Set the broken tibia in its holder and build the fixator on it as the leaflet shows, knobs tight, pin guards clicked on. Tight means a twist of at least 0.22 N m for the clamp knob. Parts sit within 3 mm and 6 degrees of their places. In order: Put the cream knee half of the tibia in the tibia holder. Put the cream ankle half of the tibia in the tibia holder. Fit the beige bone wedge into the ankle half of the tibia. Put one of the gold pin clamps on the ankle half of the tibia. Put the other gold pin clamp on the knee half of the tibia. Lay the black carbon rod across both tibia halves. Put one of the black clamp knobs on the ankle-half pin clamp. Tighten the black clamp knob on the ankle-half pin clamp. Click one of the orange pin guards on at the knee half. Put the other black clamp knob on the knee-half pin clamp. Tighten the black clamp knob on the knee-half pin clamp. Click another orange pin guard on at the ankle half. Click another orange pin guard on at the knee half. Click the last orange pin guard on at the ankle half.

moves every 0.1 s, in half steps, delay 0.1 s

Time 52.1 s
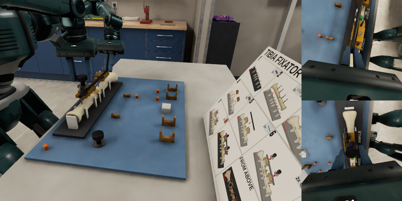C528 R446558395500600501401500487039e419491326 L457568442492582443401500514010e427510539

R500500502500396500500
R500502500500396500500
R500500498500396500500e505518495
R500500500500396500500
R500500500500396500500
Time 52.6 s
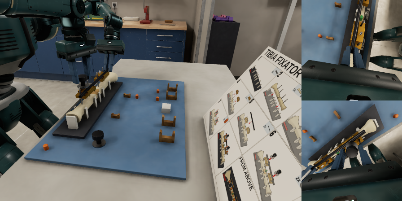C528 R446558395500600501457501410039e421497325 L457568442492582443401500514010e427510539

R500500500500396500500e504516497
R500500500500396500500
R500500500500400500500
R500500500500418500500
R500500500500442500500e500502498
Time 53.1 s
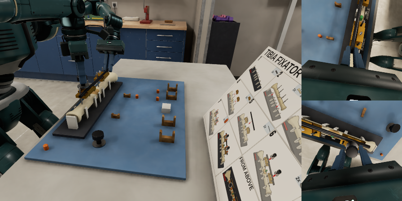C528 R446558395500600501551501414039e422502324 L457568442492582443401500514010e427510539

R500500500500468500500
hold
hold
R500502500500524500461
R500502500500548500500
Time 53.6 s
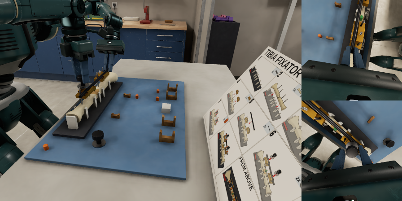C528 R446558395500600501573501431039e422502324 L457568442492582443401500514010e427510539

R500500500500574500500
R500500500500594500500e496484503
R500500500500602500500
R500500500500604500500
R500500500500604500500e495478505
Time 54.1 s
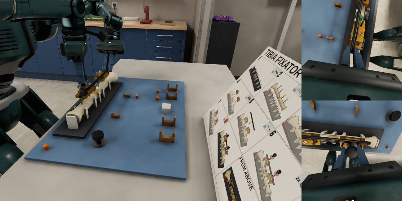C528 R446559395500600501509501400030e421500324 L457568442492582443401500514010e427510539

R500500500500604500500
R500500500500604500500
R500500500500604502500e493476505
R500500500500606502500
R500500500500604500500
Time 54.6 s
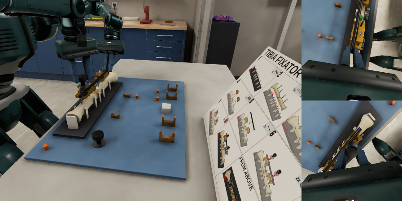C528 R446559395499600501422500438030e420494326 L457568442492582443401500514010e427510539

R500500500500604500500
R500500500500604500500e493476507
R500500500500604500500
R500500500500604500500
R500500500500604500500e489474510
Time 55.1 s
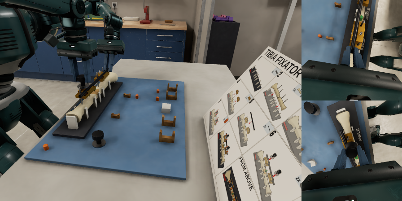C528 R446559395500600501405499532030e418488327 L457568442492582443401500514010e427510539

R500500500500604500500
R500500500500604500500
R500500500500606500500
R500500500500604500500e488470516
R500500500500604500500
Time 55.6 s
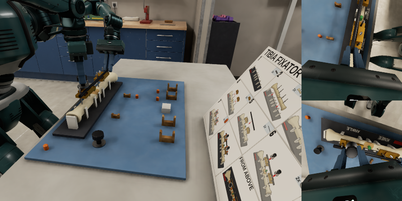C528 R446559395500600501475499597030e416482330 L457568442492582443401500514010e427510539

R500500500500604500500
R500500500500604500500e487468522
R500500500500604500500
R500500500500604500500
R500500500500604500500
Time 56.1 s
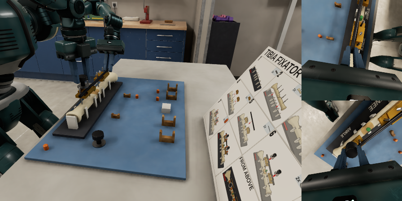C528 R446559396500600501567499574030e412473336 L457568442492582443401500514010e427510539

R500498498500600500500
R500498498500582500500e484472528
R500498500500556500510
R500498500500510500509
R500498500500466500500
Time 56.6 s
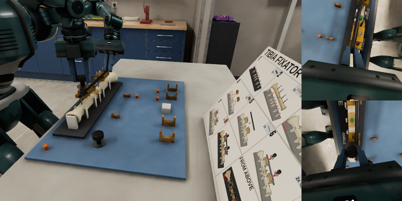C528 R446559395500600501600500503030e408466343 L457568442492582443401500514010e427510539

R500502500500428500500
R502502500500406500500
R500500500500398500500
R500500500500396500500
R500500500500396500500
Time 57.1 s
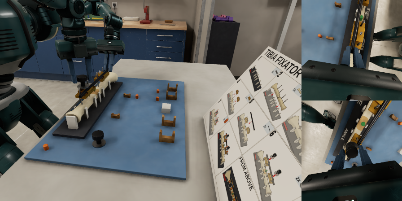C528 R446559395500600501577500564039e412472337 L457568442492582443401500514010e427510539

R500500500500396500500
R500502500500396500500e512526484
R500502502500396500500
R500500500500396500500
R500500500502396500500
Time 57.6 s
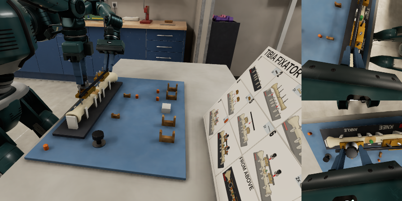C528 R446559395500600500489500599039e415480331 L457568442492582443401500514010e427510539

R500500500502396500500e509526489
R500500500500396500500
R500500500500396500500
R500500500500396500500
R500500500500396500500e505518493
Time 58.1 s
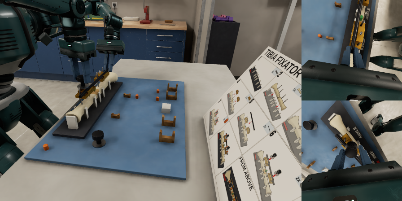C528 R446559395500600501411499545039e418488327 L457568442492582443401500514010e427510539

R500502500502396500500
R500500502502396500500
R500500500500396500500
R500500500500396500500e506516497
R500500500500396500500
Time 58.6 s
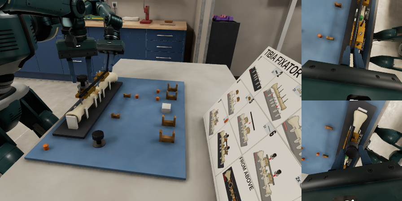C528 R446559395500600501414500450039e420495325 L457568442492582443401500514010e427510539

R500500500500396498500
R500502500500396500500
R498502500500396500500e504514497
R500500500500396500500
R500498500500396500500
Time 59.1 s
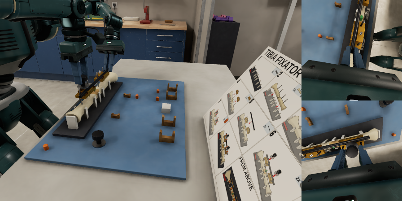C528 R446559395500600501495501400039e421499324 L457568442492582443401500514010e427510539

R500500500500400500500
R500502500500418500500e501508496
R500500500500440500500
R500500500500468500500
hold
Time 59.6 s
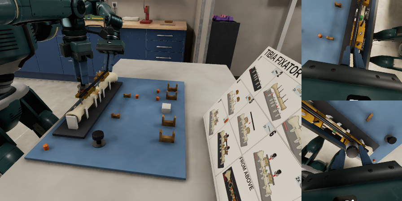C528 R446559395500600501570501428039e422503324 L457568442492582443401500514010e427510539

R500500500
hold
hold
hold
R500500500500522500461
R500500500500548500500
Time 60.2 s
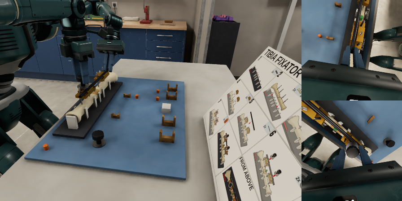C528 R446559395500600501571501429039e422503324 L457568442492582443401500514010e427510539

R500500500500574500500
R500500500500592500500e497484505
R500500500500602500500
R500500500500604500500
R500500500500604500500e495478505
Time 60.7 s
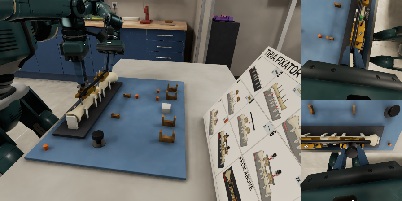C528 R446559395500600501499501400030e421500324 L457568442492582443401500514010e427510539

R500500500500604502500
R500500502500604502500
R498500502500604500500e495478507
R498500500498604500500
R500500500498604500500
